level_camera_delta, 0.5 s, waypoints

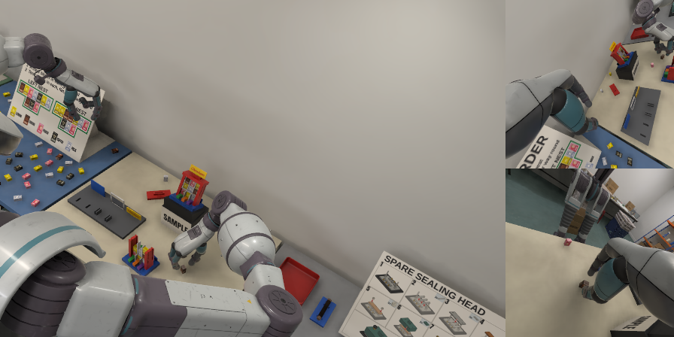R -14 1226 898, -9 100 4, -89 -6 -45, 15, tips 22 33 153, 23 82 155, 9 55 93. L -396 955 1245, 0 100 0, -95 0 -30, 16, tips 22 -32 153, 23 -84 155, 9 -54 93. Base. Camera 1274, 11 66 75, 99 -17 0

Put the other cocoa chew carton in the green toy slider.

R500519499500502500489t500506500i501489500m500500500 L500500500t500500500i500500500m500500500 B500500500
